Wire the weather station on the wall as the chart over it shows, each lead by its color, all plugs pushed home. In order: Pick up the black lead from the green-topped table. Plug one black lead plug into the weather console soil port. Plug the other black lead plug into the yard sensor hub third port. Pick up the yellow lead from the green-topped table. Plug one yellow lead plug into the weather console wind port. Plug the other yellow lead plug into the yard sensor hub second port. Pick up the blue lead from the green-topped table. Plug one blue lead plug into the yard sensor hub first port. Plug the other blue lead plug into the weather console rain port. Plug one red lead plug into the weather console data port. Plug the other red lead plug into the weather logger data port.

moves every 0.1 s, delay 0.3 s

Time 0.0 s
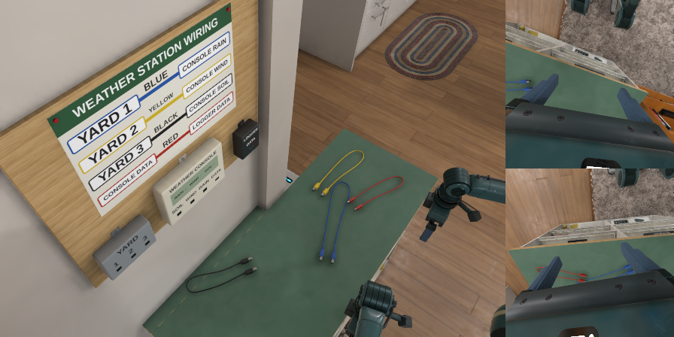C552 R634777411499600500447500415110e706734392 L568778334500600500448500415110e546734262

hold
B505501498
B516502492
B532503485
B545505479
B554506475
B556506474
B551505476
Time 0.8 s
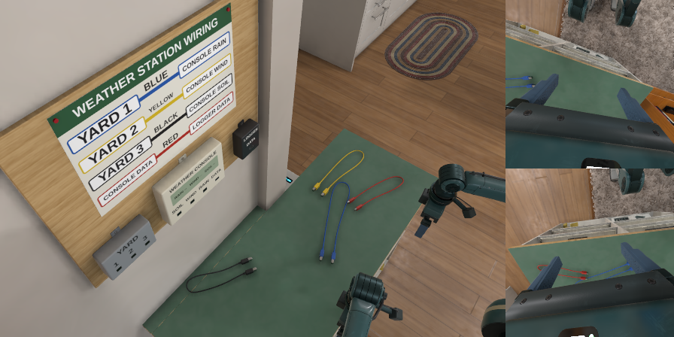C552 R631776415499600500444500417110e703734393 L562777340500600500445500416110e540734268

B542504479
B530503485
B515502493
hold
hold
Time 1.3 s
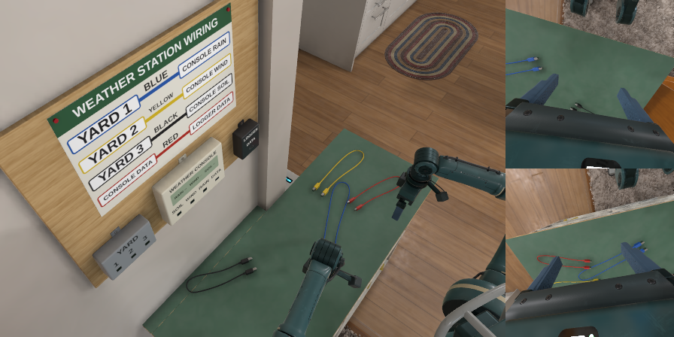C552 R619777429499600500437500422110e689734401 L543778361500600500438500422110e514734291

hold
hold
hold
hold
R500500500500477500460 L500500500500477500460
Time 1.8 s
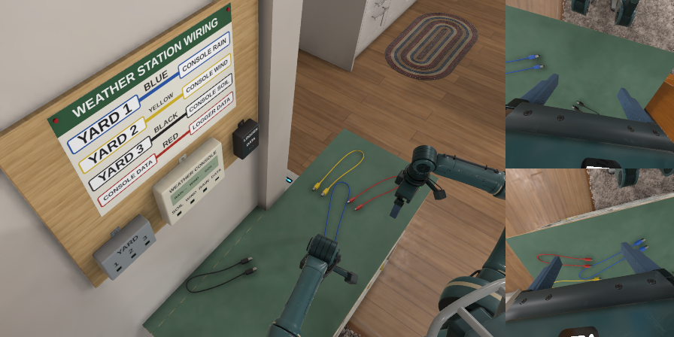C552 R618777430499600500437500423110e687734402 L542778362500600500437500422110e511734294

R500500500500455500460 L500500500500455500460
R500500500500447500460 L500500500500447500460
R500500500500446500460 L500500500500446500500
R500500500500446500460 L500500500500446500460e504488497
R500500500500447500460 L500500500500447500460
R500500500500446500466 L501499500500446500460
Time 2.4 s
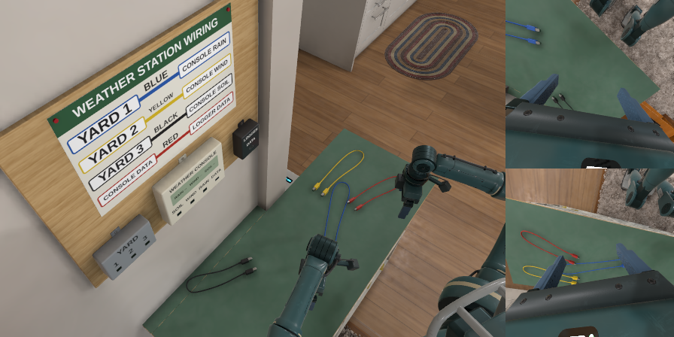C552 R618777430499600500486500401089e687737403 L542778362500600500487500401108e512732293

R500500500500446500500 L501499500500447500460
R500500500500446500500 L500500500500446500460e506486496
R498501499501449501500 L497501501501448500463
R487506494502468508500 L486506504505464501500
R475511488502487515500 L472512507510479502500
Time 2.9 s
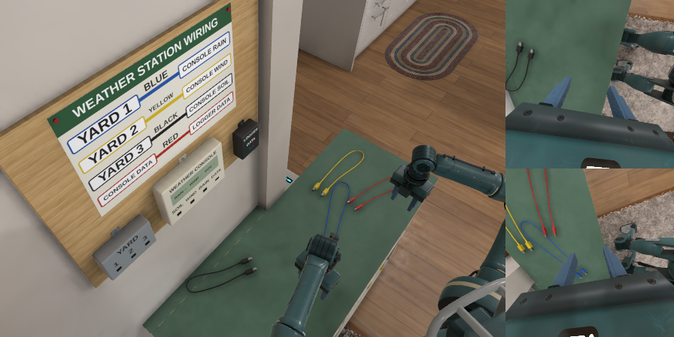C552 R618777430499600500577500436044e687740405 L542778362500600500577500436063e514726292

R474515482502496517500 L464514508512487502500
R478518478501497517500 L461513508512488503500
R483521476501496518500 L459514509512488503500
R486522476501495518500e496582493 L456515510513488503500
R488522481502495516500e495570485 L454515509513487504500
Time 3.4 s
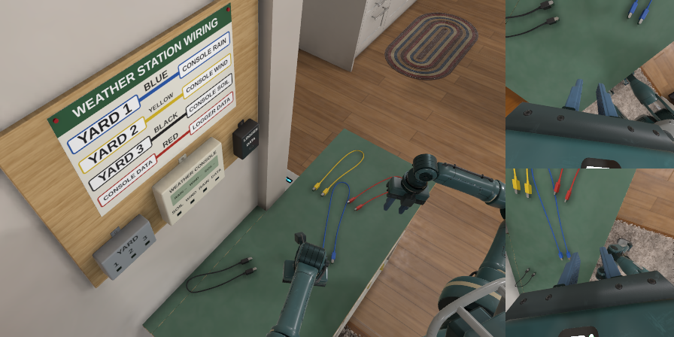C552 R610781425482598502597518483037e689751406 L532782365497599512600504493026e511724286

R489523486503494514500 L453514508513487504500
R488522493504493513500 L452515508513488504500e491510488
R485520501506492511500 L451517507512488505500
R478517509508492508500 L451517507512487505500
R470514515510491507500 L452518506513487505500
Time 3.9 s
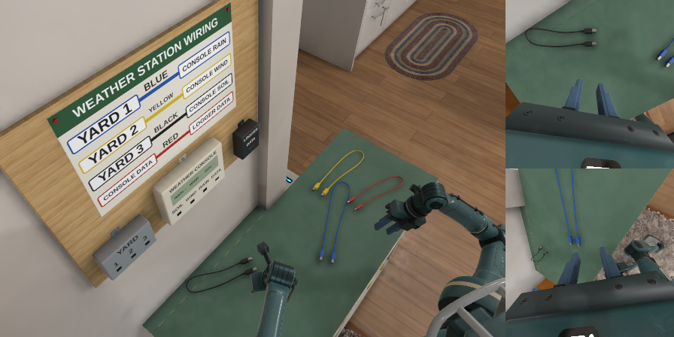C552 R602793414452588501587548493037e687790401 L508790369485593533598509519026e505730277

R461510517512491505500 L453518506512488505500
R453506516514491503500e480487523 L456517506511488504500
R450503511515492501500e468491525 L461515506511489504500
R448501504515493500500e457501522 L465513505510491504500
R448499497516494499500e449509517 L469512505508492504500
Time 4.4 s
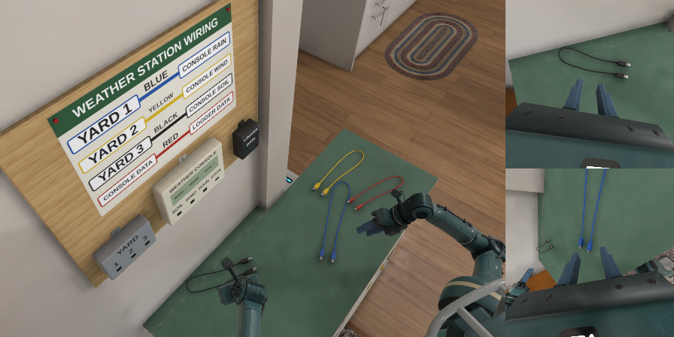C552 R587802419438578506578560516037e684797399 L481799373468582548590510543026e500738273

R449499492516494499500e445514510 L473511505507493503500
R450499487516495498500 L476509506507493503500
R451498483516496497500 L478509506507494503500
R453498480516496497500 L480509505507495503500
R454500478517496496500 L481509505506494503500
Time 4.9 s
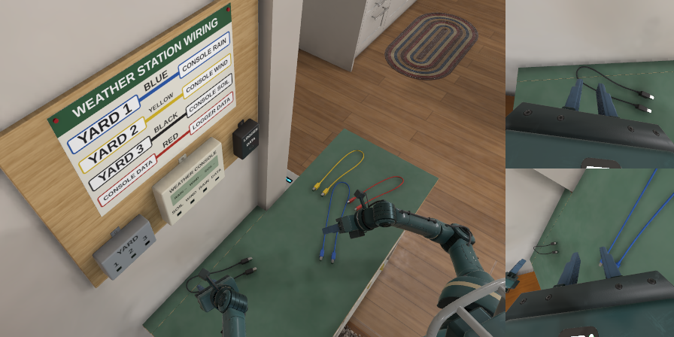C552 R560803420437575519575551543037e659799409 L463807376455571554581506559026e499746275

R458501479517496496500 L484510505506494502500
R460501479518496497500 L485511504506495502500e501512508
R463501481518497497500 L486511503505496502500
R466502484517497497500 L488510503503497502500
R470504487517497497500 L491513502502498501500
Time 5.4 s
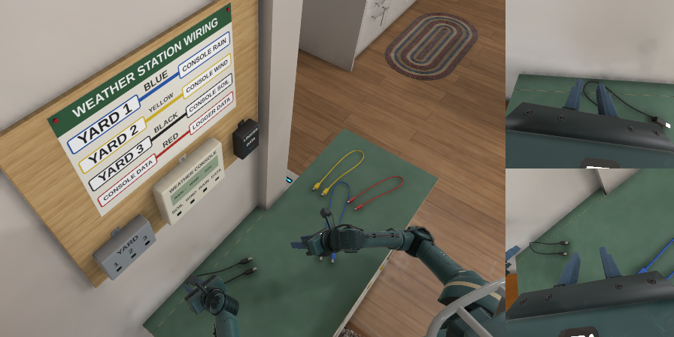C552 R534802409440571537573529562037e630801408 L452812379446562557573502568026e499754279

R475504490516498497500 L493512502501499501500
R485502494510499498500 L496508501
R495500498504499500500
hold
hold
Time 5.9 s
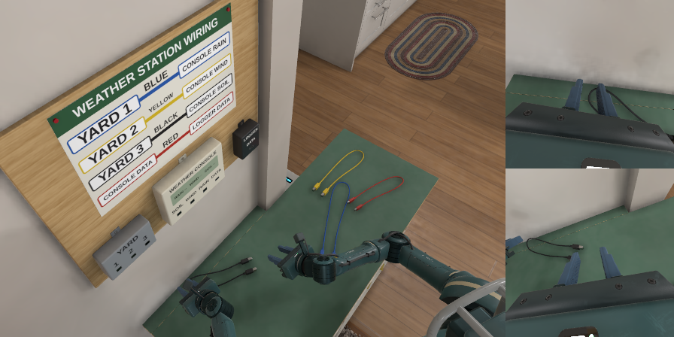C552 R516804401442559556571502571037e611798402 L446818380441557557570500572026e500760282

hold
hold
L501503502500504500500
L503507504500508500500
L504509504500510500500
L504508504500510500500
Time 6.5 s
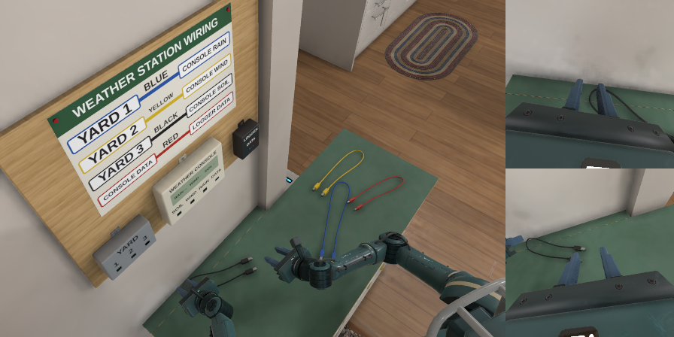C552 R515804401442557558570500571037e610798402 L445819381441557557570500572026e500761282

L502510502
L501512501
L501512500
L500509500
hold
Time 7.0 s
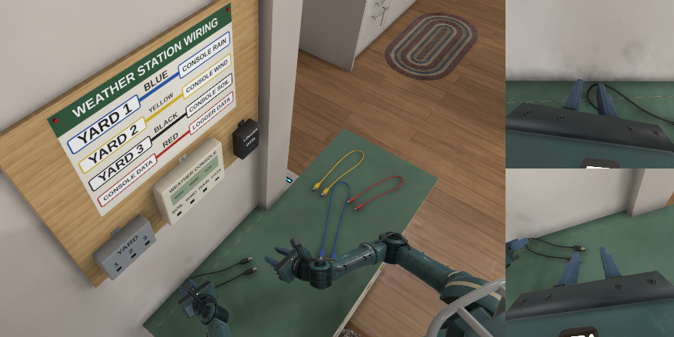C552 R515804401442557558570500571037e610798402 L447823382450557565579500561026e500763282

hold
hold
L500500500
hold
L500502500
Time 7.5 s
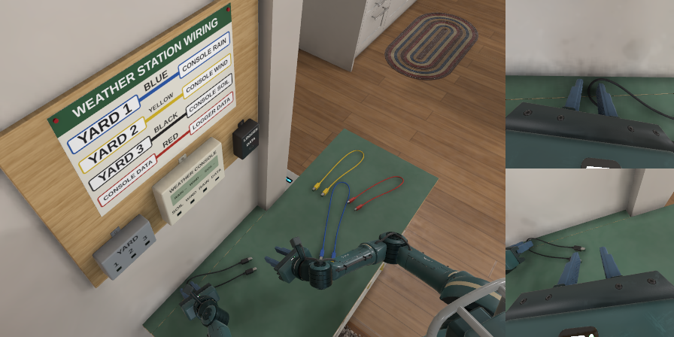C552 R515804401442557558570500571037e610798402 L447827382450557565579500561026e500766283

L500504500
hold
hold
L500502500500501500474
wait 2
L498502498499499500500
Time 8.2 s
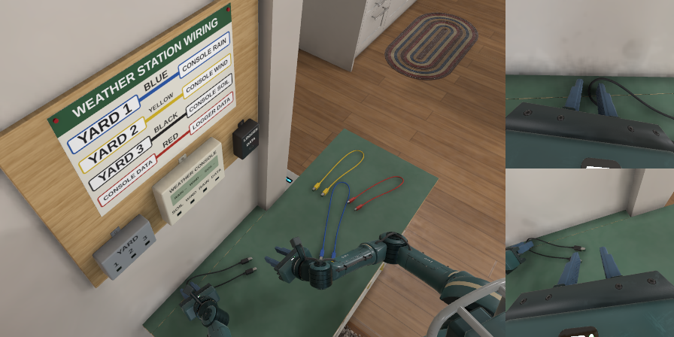C552 R515804401442557558570500571037e610798402 L447828382450557565579500561026e500766283

hold
hold
hold
hold
hold
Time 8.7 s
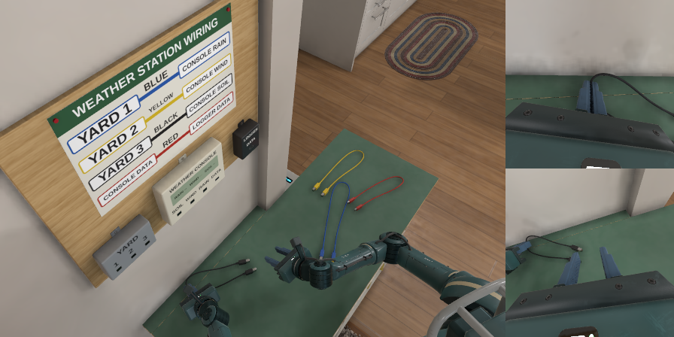C552 R515804401442557558570500571037e610798402 L447828383450557566580500560002e500766283

hold
L504490481497495497500e493482485
L510478462494491495500
L517475454493489493500
L522481454492488492500
L527488455491488491500e497475472
L533493456491487490500e499478476
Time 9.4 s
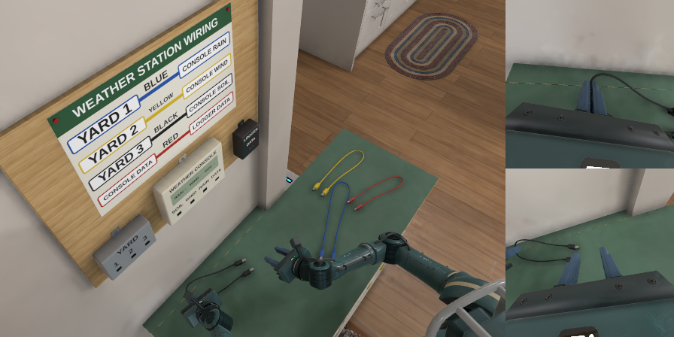C552 R515804401442557558570500571037e610798402 L450822372448563558574500567002e498760276

L538496459492486490500e500483479
L541499463493487490500e501487484
L545500468493487489500e502488491
L550500473493486489500e502490498
L552500479494486489500e502492505
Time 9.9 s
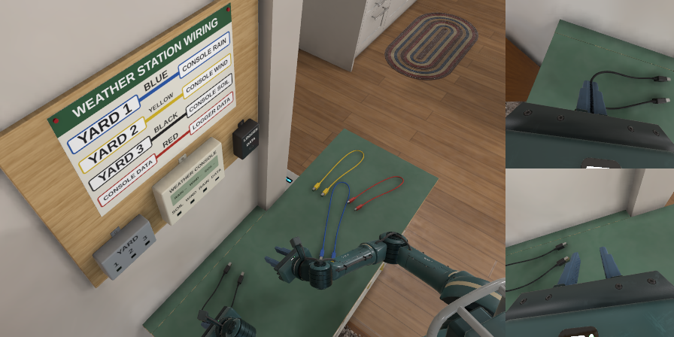C552 R515804401442557558570500571037e610798402 L467818348449579535556500583002e496747260

L554502485495487489500e502494511
L554507491496487488500e502499517
L554513497496487488500e502503524
L554519502496488488500e503507530
L548520505498489490524
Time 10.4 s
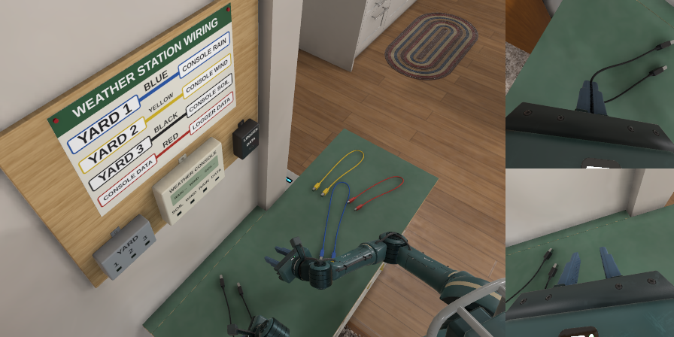C552 R515804401442557558570500571037e610798402 L495818336460591514533500594002e497743259

L530513504499493494500
hold
L501500500500500499500
hold
hold
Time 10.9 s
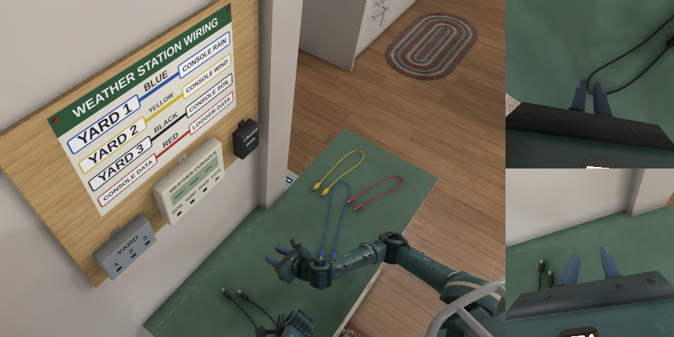C552 R515804401442557558570500571037e610798402 L517826337474596504515500599019e498746273

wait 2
R494503494 L490481500500500500511
R488506487500499500500 L480463499501501501500
R485505484500498500500 L472462497506505503500
R486504485500498500500 L465470496510509506500
R486502485500498500500 L461477495511511507500
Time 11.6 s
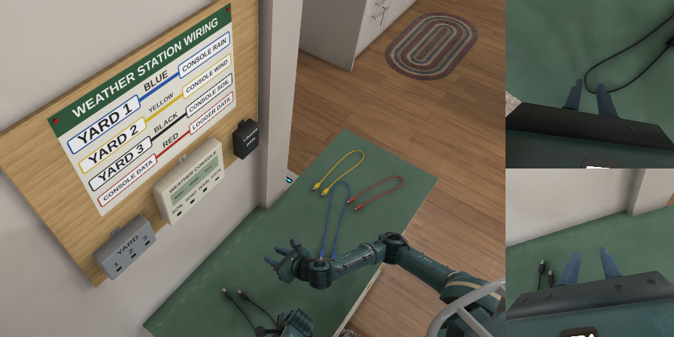C552 R514805400442557558570500571037e609798401 L515823337474597504516500599032e498745271

R485501485 L460481496511512506500e500500457
R485501485500499500500 L459486497510513505500
R485502485500498500500 L461491500509513505500
R485503484 L463497507508514506500
R485504484500498500500 L464501514507515507500
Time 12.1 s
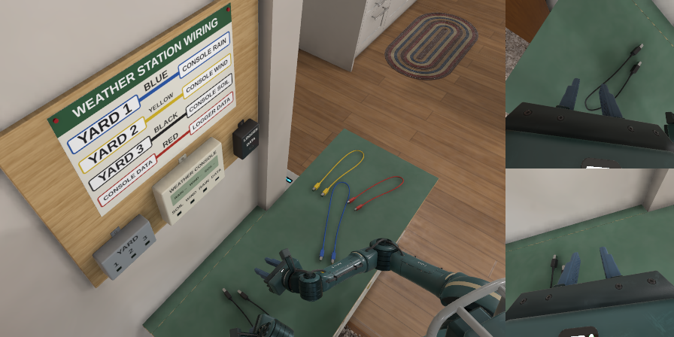C552 R506807391440557556568500573037e601798396 L496807335468591525532486594037e497741250

R486505485500498500500 L465506523505514508500
R487507486500498500500e491503487 L467510531504513510500e496507520
R487510487499498500500 L468512538503510513500e496505529
R489512489 L469512539503507515500e496510535
R492514491500498500500 L471509537504504516500e498510531
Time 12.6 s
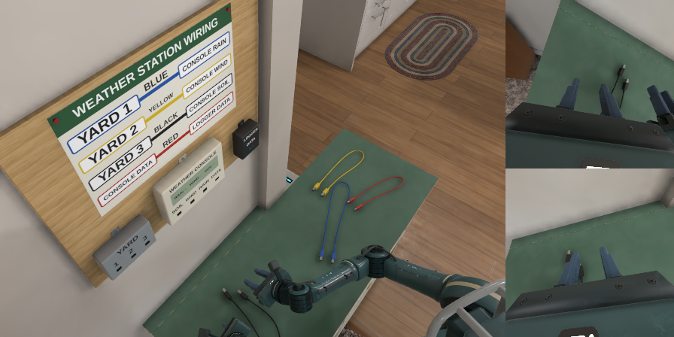C552 R498808383438557554566500575037e594798390 L476806341467583546558479579037e497747242

R493516492 L471506533505502517500
R495518494 L472501527505500517500
R496518496 L474498520506499516500
R498512497 L484498511504499510500
hold
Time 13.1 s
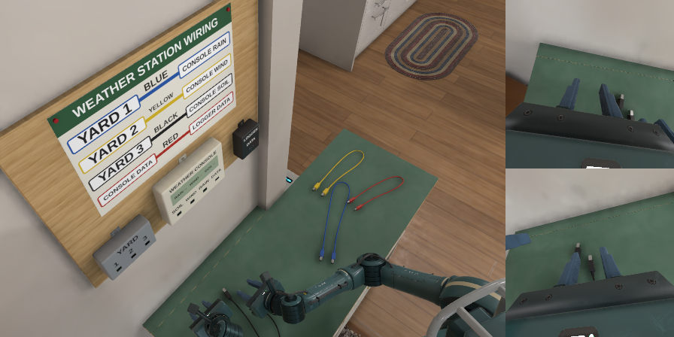C552 R492816377437558552563500577037e591800384 L459811360452568555571493570037e495752258

L501498501501500501500
hold
hold
R502505501500500500494
R503510502500501500500
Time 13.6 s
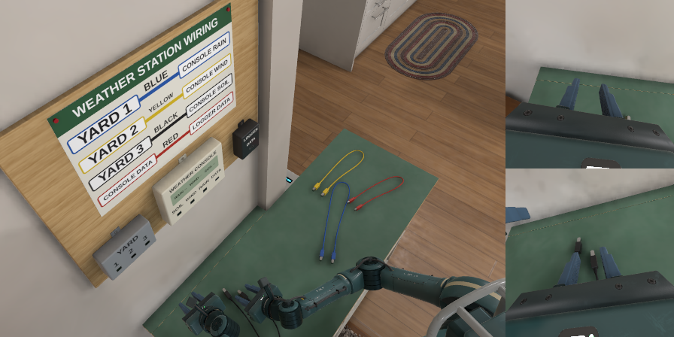C552 R491820376437558552563500577037e591802383 L451810366443557558571500570037e495756263

R502514502
R501515500
R501514500
R500511500
R500507500
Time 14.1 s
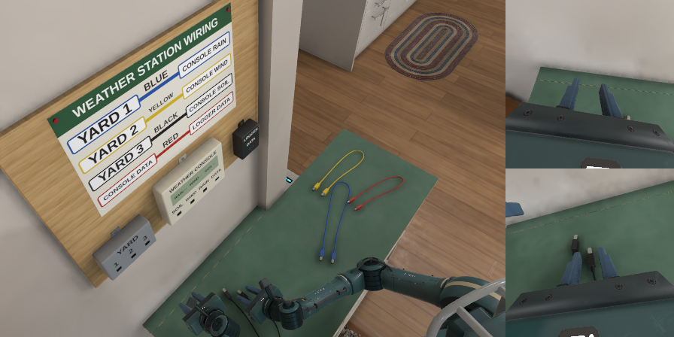C552 R492824376437558552564500577031e592803383 L452810366442557558571500570037e495756263

hold
hold
R500504500499500499469
R500503500
R500502500
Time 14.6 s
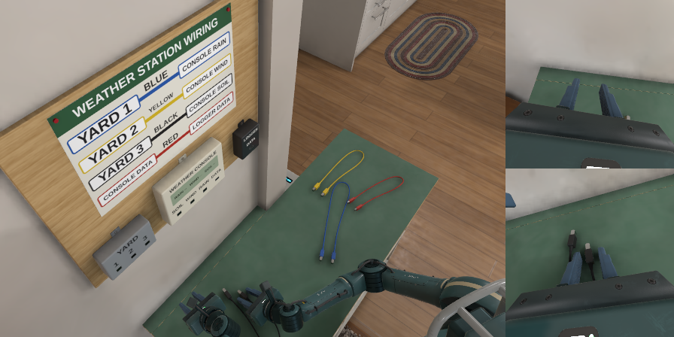C552 R492827376437557553564500577031e593805382 L452810366442557558571500570037e495756263

hold
hold
hold
R495491510501499501500 L508501502499493499500
R489481520503497503500 L515500503499486499500
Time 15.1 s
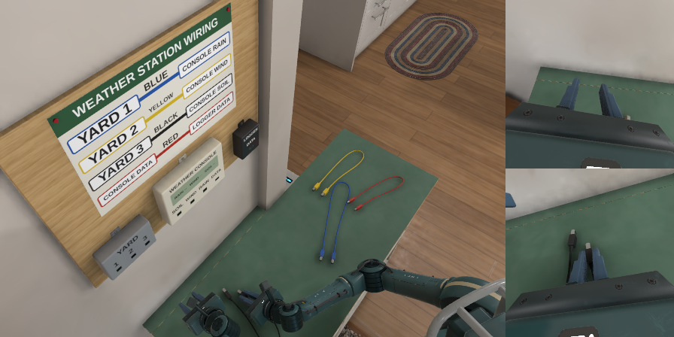C552 R492827376437557552564500577012e593805382 L452810366442557558571500570037e495756263

R486478526506494508500 L517497502500486499500
R485483526509492512500 L514495500500489499500
R486487524509491514500 L511496499500492499500
R488490521508490514500 L510497500500493499500e502496508
R492492517507488513500 L508498501500494500500e502497508
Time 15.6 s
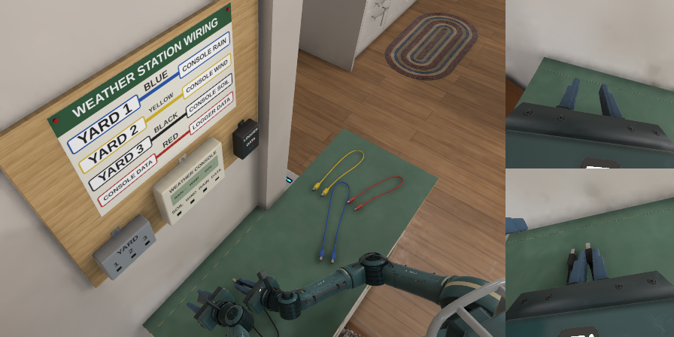C552 R488820385429548552559500581011e594802386 L457810366434559547558499581037e496757267

R495492515506488513500 L507500502501495500500e502498508
R498493512505487513500 L506502502501496500500
R501494509504486512500 L506503503500496500500
R503494508503485511500 L508505505500495500500
R505495508502484510500 L509506506500495500500
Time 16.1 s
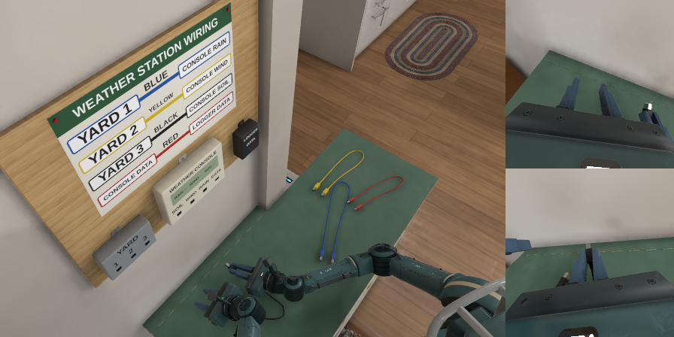C552 R483815395411521540541501591011e603802394 L462809367430559540548498588037e497755272

R507498507502483507500 L510507507500495501500
R508500506501482503500 L512508509500494501500
R509502507501482498500 L514510510500492501500
R509503508501483493500 L515510510500492501500
R507504508501485489500 L514509509500492501500
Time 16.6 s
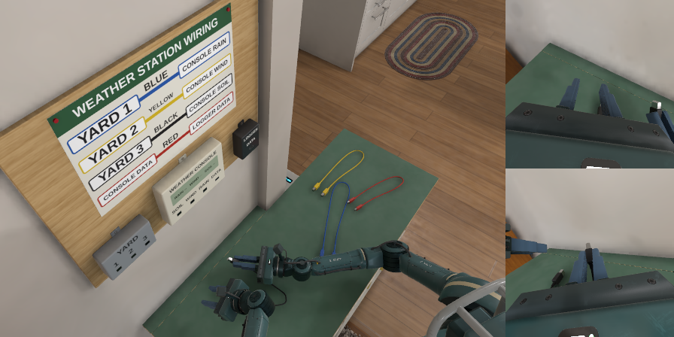C552 R485813400401504512512501599011e613806399 L467812370426558533540498592037e499757279

R506505509501488486500 L513508507499492500500
R505506510502490484500 L511507506499493500500
R505505510503492483500 L509507505500494500500
R504504510504493482500 L507507503500495500500
R503504510504493482500 L506506502500496501500
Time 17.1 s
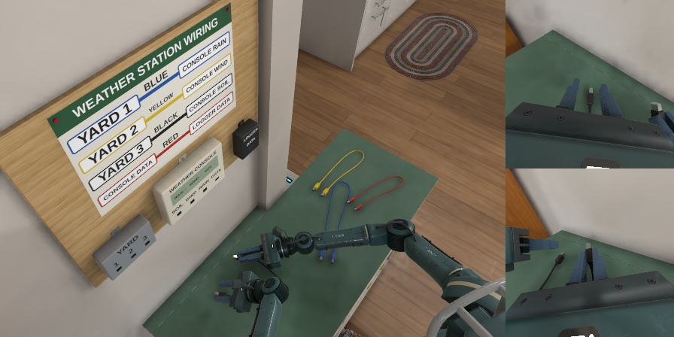C552 R489815404403521485485501599011e616790409 L474816375421558521526499597037e504762291

R503504509505494482500 L505506502
R503503508505495484500 L503506502499499500500
R502500506504497490500
hold
hold
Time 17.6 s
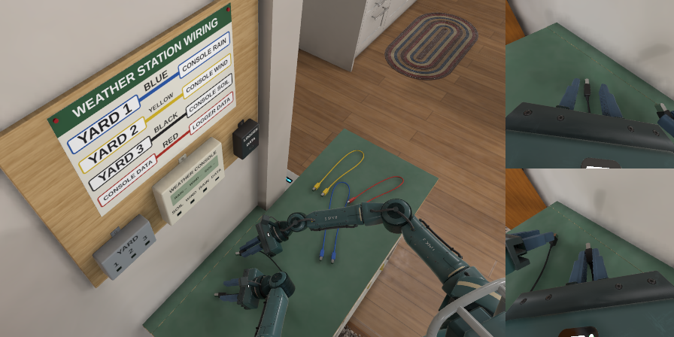C552 R491817409418552476472500596011e607766411 L478820376419557516519500598037e508765297

hold
L500500500
hold
R500500499
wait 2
R500500500
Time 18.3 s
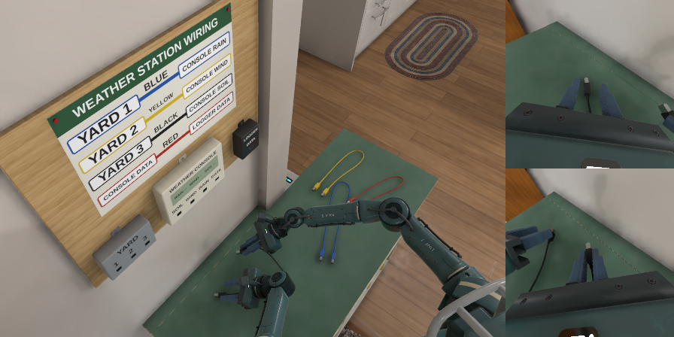C552 R491817410422557476470500596011e604761410 L478821376419557515518500598037e508765298

hold
L500500500500499500500
L498502500500495500500
L497504500500490500500
L496505500500488500500
L496506500500489500500
L497510499500493500500
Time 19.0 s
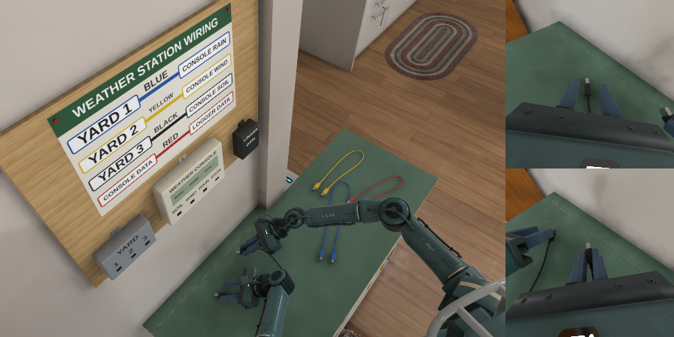C552 R491817410422557476471500596011e604761410 L477821376419557511513500599037e509766299

L499513500
L500513500
L500510500
L501506500
L500502500
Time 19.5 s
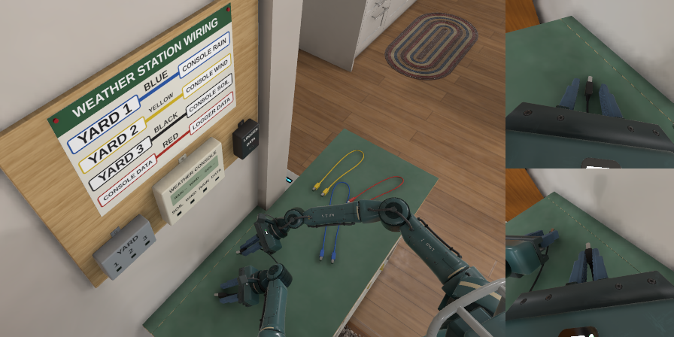C552 R491817410422557476471500596011e604761410 L476826376418558500500500600037e514770305

hold
hold
L500502500500500500463
hold
hold
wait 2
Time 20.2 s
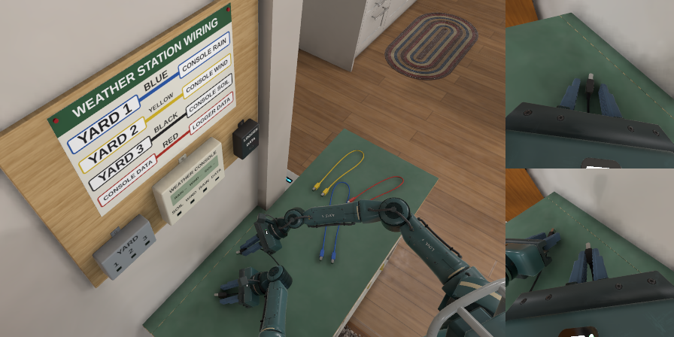C552 R491817410422557476471500596011e604761410 L476828377418557500500499600032e515772305

hold
hold
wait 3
R504481491499500500500 L501481493500500499500
R507463483498501500500 L503462486502501499500
R504457481493504500500 L502454486508502497500
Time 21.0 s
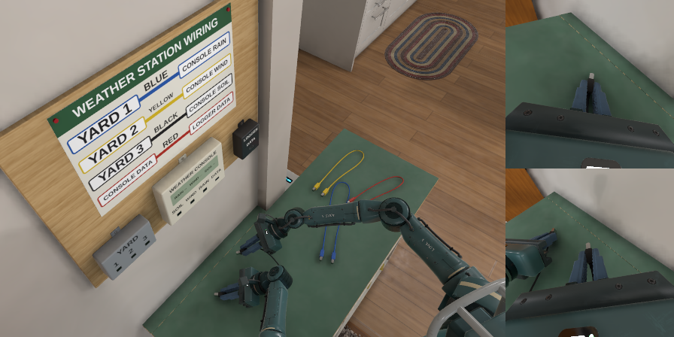C552 R491817410422557476471500596011e604761410 L476828377418557500500499600012e515772305

R498464484487507500500 L500461489512504495500e476474467
R493465487484509501500e502489500 L498462490515505495500e478475462
R491463486484509502500e500482496 L498460489516506495500
R490462484485509502500 L497459488516506494500
R488460483485509502500 L495458487516505494500
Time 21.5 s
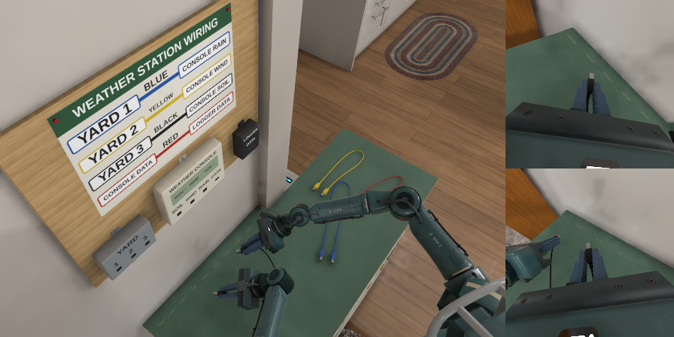C552 R492799402419553474478513597011e608748411 L477810370421561512505487599012e506761294

R489460482485509502500 L494458487516505494500
R490458481485509502500 L493457487517506494500
R491457479485509502500 L492457487517506494500
R493458478485509502500 L492458487516506494500
R494458478485509502500 L491457487516506494500e499495461
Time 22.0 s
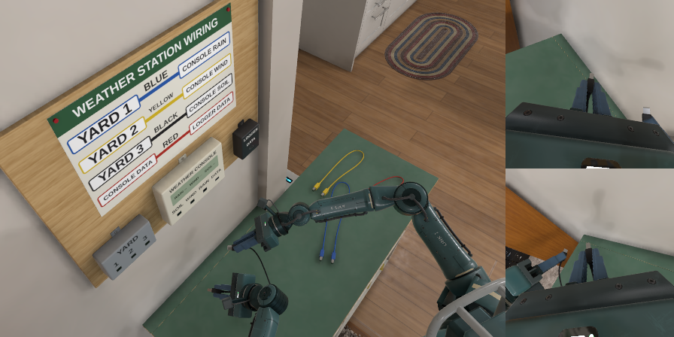C552 R487777393413542475493541591011e607737407 L475787364431561539512456589012e497753271

R494459478485508502500 L491457487516506495500e501495465
R495460479485508502500 L490458488516506495500e502499469
R495463481485509502500 L489459489516505494500e503500472
R495465482484509503500 L489461489516505494500e503501477
R494468484484508504500 L489462490516506495500e503502480
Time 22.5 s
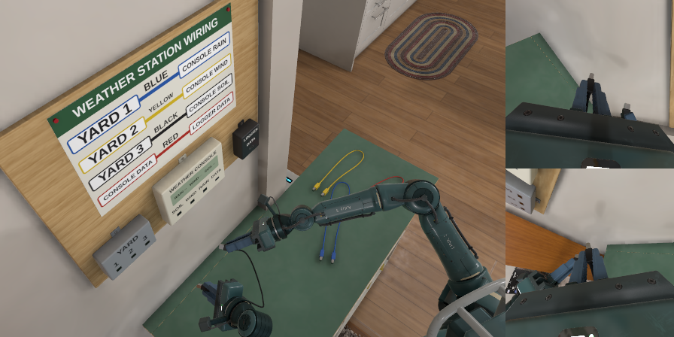C552 R483754381408532479505565576011e607722399 L470763356443552564514430570012e495750249

R494472488485508504500 L490465492515506495500e503503483
R493474490485508504500 L490466493515505495500e503502487
R492476492484508505500 L490468494514505495500
R491478494484508505500 L489471495514505495500
R491481497485507505500 L490474497513505495500
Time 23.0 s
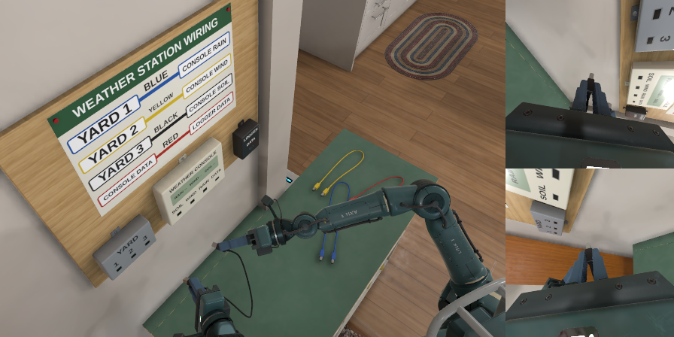C552 R480736372403521486511585551011e606712390 L464742351456535582512411545012e497751237

R491481499485507506500 L490475498513505495500
R490483500484508506500 L491477499513505495500
R490485502485508505500 L492479500513504496500
R491485503485508506500 L492481501513504496500
R492487504486507506500 L492483503512504496500
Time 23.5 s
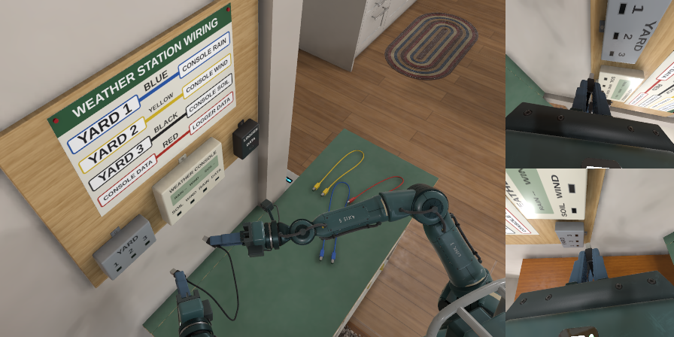C552 R475725370400509495507597522011e603711386 L459727349466517593505402519012e498752234

R495493502491504503500 L495490503508503497500
R498497501497502501500
hold
hold
hold
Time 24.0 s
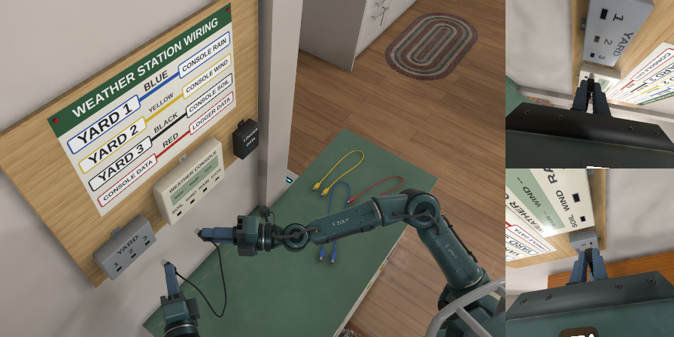C552 R471719371400501506501600499011e599713384 L455719350473500596499400500012e497756237

hold
hold
L500500499
hold
hold
hold
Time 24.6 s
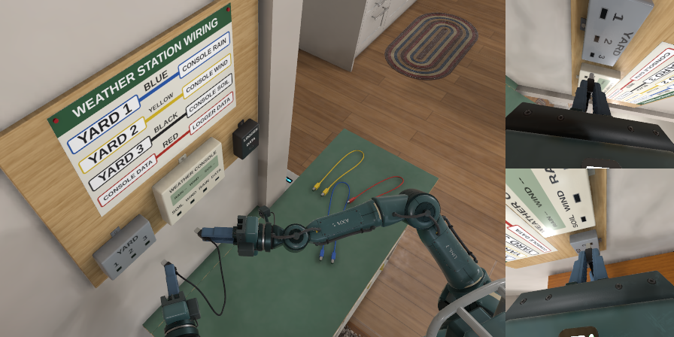C552 R471719371400501506501600499011e599713384 L455719350473500596500400500012e497756237

R492500509 L492502510
R483499519 L483503520
R479501524 L479504525
R482500521 L481502521
R489499512 L489500512
hold
